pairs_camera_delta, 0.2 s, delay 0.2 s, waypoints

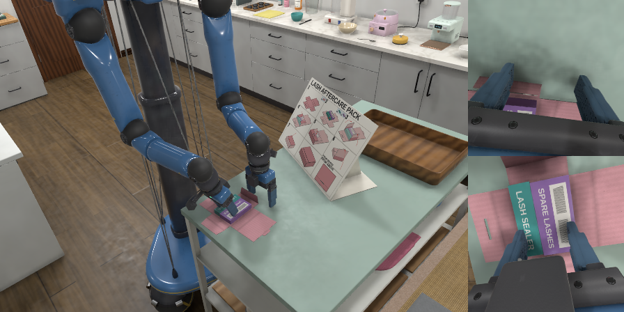R -23 172 1251, 33 59 74, 71 36 -61, 57. L 98 143 1297, 10 82 56, 70 34 -63, 84. Base. Camera 897, -8 -81 -58

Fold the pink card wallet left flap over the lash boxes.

R: position x=+1 y=+5 z=+3 rotation rx=+0.0 ry=+0.1 rz=+0.0 grip=-1 | L: position x=-4 y=+4 z=-5 rotation rx=-0.2 ry=-0.3 rz=+0.0 | base forward=+0 left=+0 turn_left=+0.0
